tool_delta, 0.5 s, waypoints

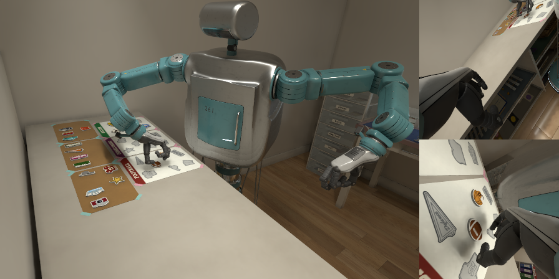R -164 515 876, 30 89 -34, 76 0 65, 22, tips 16 21 106, 17 73 107, 6 43 74. L 388 403 595, 0 100 0, 94 0 33, 28, tips 16 -17 107, 16 -76 107, 6 -44 75. Base. Camera 535, 3 41 91, 100 -7 0

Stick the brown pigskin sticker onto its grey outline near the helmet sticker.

R504500498500548500501t500500500i500501500m500500499 L500500500500500500501t500500499i500500500m500500500
